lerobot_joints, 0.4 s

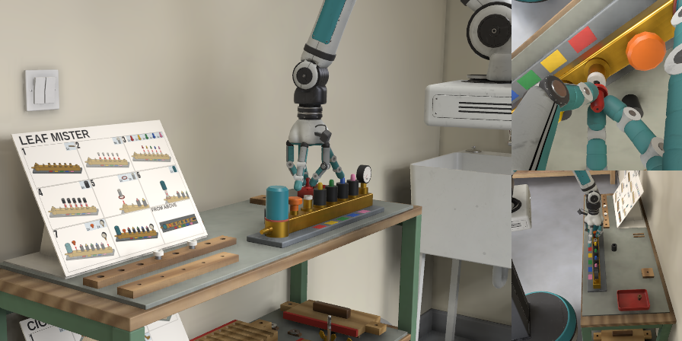R joints 2 36 122 0 21 8, 487 -13 133, 0 0 -100, 98 -18 0, 7, tips 0 -11 146, 97 -31 142, 7 10 146, -7 9 146, -100 -33 140. Torso joints 859. Camera -163 1670 441, 42 -89 -16, -90 -43 1
{"j1.pos": 1.9, "j2.pos": 36.4, "j3.pos": 122.1, "j4.pos": 0.0, "j5.pos": 21.5, "j6.pos": 8.4, "grip.pos": 5, "thumb_x.pos": 0.0, "thumb_y.pos": -11.5, "thumb_z.pos": 145.8, "index_x.pos": 97.1, "index_y.pos": -31.5, "index_z.pos": 141.9, "middle_x.pos": 7.2, "middle_y.pos": 9.7, "middle_z.pos": 145.9, "ring_x.pos": -6.6, "ring_y.pos": 8.9, "ring_z.pos": 146.2, "little_x.pos": -99.7, "little_y.pos": -32.5, "little_z.pos": 140.1, "t1.pos": 859.2}

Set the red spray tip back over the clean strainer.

{"j1.pos": 2.1, "j2.pos": 37.5, "j3.pos": 121.7, "j4.pos": 0.0, "j5.pos": 20.7, "j6.pos": 8.3, "grip.pos": 0, "thumb_x.pos": 0.0, "thumb_y.pos": 0.4, "thumb_z.pos": 138.6, "index_x.pos": 99.4, "index_y.pos": -32.2, "index_z.pos": 140.3, "middle_x.pos": 0.9, "middle_y.pos": 1.3, "middle_z.pos": 139.7, "ring_x.pos": -0.1, "ring_y.pos": 0.6, "ring_z.pos": 140.1, "little_x.pos": -99.4, "little_y.pos": -32.1, "little_z.pos": 139.8, "t1.pos": 859.2}
